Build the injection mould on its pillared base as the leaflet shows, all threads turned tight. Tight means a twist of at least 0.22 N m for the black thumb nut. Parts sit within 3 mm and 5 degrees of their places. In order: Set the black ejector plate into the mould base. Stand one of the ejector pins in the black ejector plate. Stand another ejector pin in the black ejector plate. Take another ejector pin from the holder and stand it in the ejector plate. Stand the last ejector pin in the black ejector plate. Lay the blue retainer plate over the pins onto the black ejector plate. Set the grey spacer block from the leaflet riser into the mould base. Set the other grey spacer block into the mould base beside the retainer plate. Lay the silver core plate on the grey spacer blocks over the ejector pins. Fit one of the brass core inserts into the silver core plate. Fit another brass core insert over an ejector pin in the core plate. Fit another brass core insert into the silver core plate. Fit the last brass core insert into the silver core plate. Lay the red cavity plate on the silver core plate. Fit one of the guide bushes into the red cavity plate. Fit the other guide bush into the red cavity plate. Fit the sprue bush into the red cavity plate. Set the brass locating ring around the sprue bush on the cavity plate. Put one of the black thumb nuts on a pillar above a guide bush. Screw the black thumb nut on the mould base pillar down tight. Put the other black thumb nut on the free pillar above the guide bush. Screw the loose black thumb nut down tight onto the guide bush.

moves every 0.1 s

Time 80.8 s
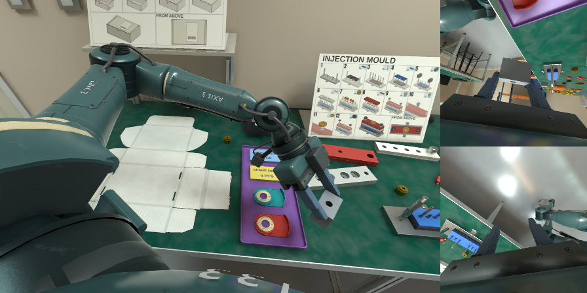C543 R620588249500600500435500424062e620530173 L554590305556567451566500575058e451541348 E540543

B519462559
B520462560
B520461561
B521461561
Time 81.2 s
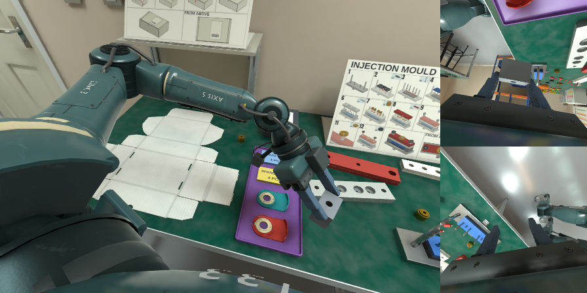C543 R620588249500600500435500424062e620530173 L554590305556567451566500575058e451541348 E540543

B520462560
B520463559
B519463557
B519464555
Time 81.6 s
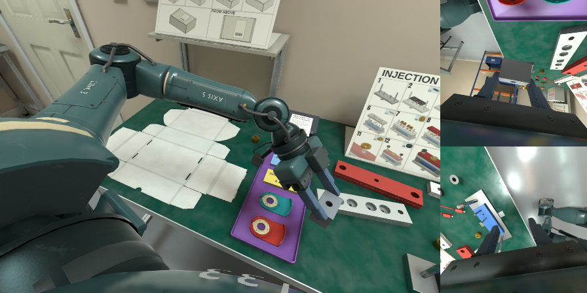C543 R620588249500600500435500424062e620529173 L554591305556567451566500575058e451541348 E540543

B517467552
B516469549
B514472545
B513474540
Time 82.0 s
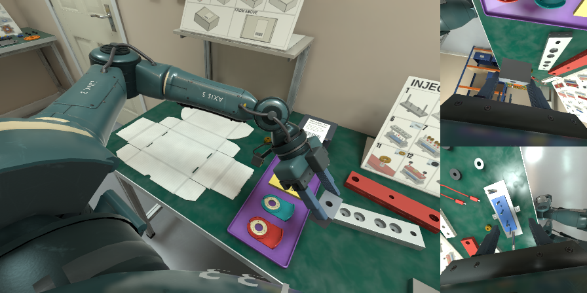C543 R620588249500600500435500424062e620529173 L554591305556567451566500575058e451541348 E540543

B511478535
B510481529
B508485524
B505488518
